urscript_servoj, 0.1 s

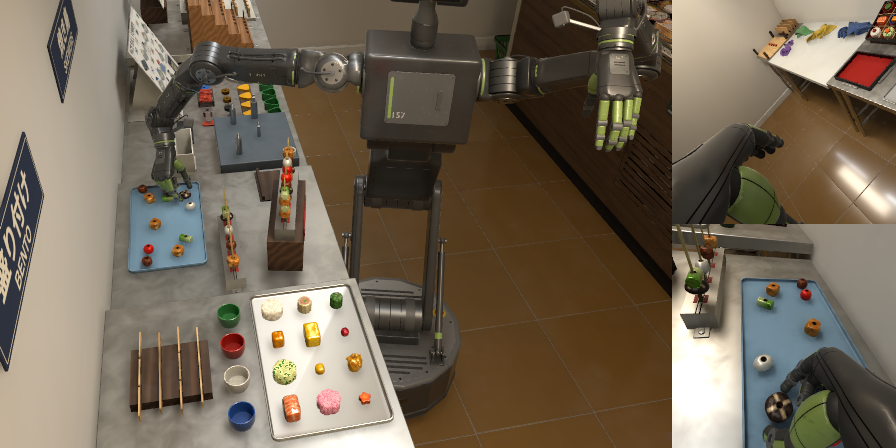R joints 24 94 -134 59 58 71 70, 44 -644 22, 0 43 -90, 96 -24 -12, 26, tips 15 19 124, 15 75 126, 6 43 74, -10 40 66, -21 40 60. L joints 132 51 -87 85 92 -97 34, 482 289 553, 0 0 -100, -100 0 0, 96, tips 15 12 123, 21 -106 124, 4 -106 125, -13 -107 122, -28 -104 102. Torso joints 465. Base. Camera 1566 -160 1161, -78 -2 -63, -5 100 3
servoj([0.4150, 1.6320, -2.3321, 1.0294, 1.0146, 1.2359, 1.2134]) # right
rq_move(187) # right
set_thumb([0.015, 0.019, 0.124]) # right
set_index([0.015, 0.075, 0.126]) # right
set_middle([0.006, 0.043, 0.074]) # right
set_ring([-0.010, 0.040, 0.066]) # right
set_little([-0.021, 0.040, 0.060]) # right
servoj([2.2989, 0.8913, -1.5109, 1.4869, 1.6142, -1.6993, 0.6013]) # left
rq_move(0) # left
set_thumb([0.015, 0.012, 0.123]) # left
set_index([0.021, -0.106, 0.124]) # left
set_middle([0.004, -0.106, 0.125]) # left
set_ring([-0.013, -0.107, 0.122]) # left
set_little([-0.028, -0.104, 0.102]) # left
set_torso([0.465])
set_base([0.000, 0.000, 0.0000])

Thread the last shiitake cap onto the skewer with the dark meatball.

servoj([0.4062, 1.6255, -2.3312, 1.0253, 1.0243, 1.2393, 1.2104]) # right
rq_move(189) # right
set_index([0.015, 0.074, 0.126]) # right
set_middle([0.006, 0.044, 0.074]) # right
set_little([-0.021, 0.039, 0.060]) # right
servoj([2.2988, 0.8911, -1.5109, 1.4880, 1.6141, -1.6990, 0.6023]) # left
